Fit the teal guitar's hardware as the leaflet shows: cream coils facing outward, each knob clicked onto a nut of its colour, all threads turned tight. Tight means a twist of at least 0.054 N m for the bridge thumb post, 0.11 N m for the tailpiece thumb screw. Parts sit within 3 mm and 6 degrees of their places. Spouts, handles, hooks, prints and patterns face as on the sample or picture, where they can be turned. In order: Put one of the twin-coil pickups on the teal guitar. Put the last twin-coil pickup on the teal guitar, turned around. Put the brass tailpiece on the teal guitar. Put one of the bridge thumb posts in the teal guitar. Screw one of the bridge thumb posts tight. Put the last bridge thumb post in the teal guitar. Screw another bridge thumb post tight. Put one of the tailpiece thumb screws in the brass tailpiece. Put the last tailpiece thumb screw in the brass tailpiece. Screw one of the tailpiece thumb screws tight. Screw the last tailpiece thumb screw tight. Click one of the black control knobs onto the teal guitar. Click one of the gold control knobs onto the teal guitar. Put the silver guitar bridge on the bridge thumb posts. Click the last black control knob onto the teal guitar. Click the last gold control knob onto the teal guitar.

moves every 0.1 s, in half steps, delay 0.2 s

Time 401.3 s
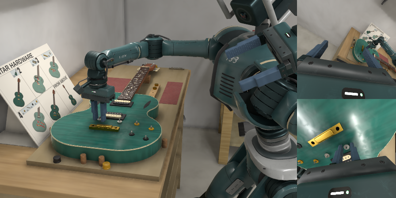C524 R455639515501600500409501541023e502586574 L540555411411546509496475597110e609593370

R500500500500392500500
R500500500500390500500
R500500500500390500500
R500500500500390500500
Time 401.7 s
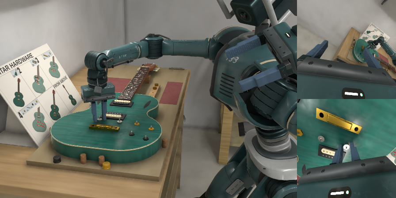C524 R455640515501600500408501461023e502585574 L540555411411546509496475597110e609593370

R500500500500390500500
R500500500500390500500
R500500500500392500500
R500500500502394501500
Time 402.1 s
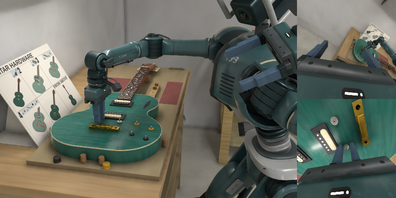C524 R455640515501600500468500405023e502585574 L540555411411546509496475597110e609593370

R500500500502410501500
R500500500500434500486
R500500500500466500500
R500500500500496500500
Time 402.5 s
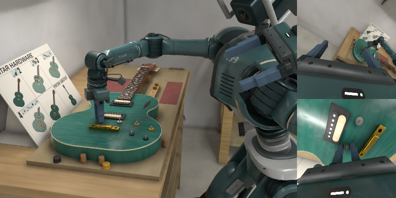C524 R455640515501600500551500414023e502584574 L540555411411546509496475597110e609593370

R500500500500518500500
R500500500500536500500
R500500500500566500500
R500500500500594500500
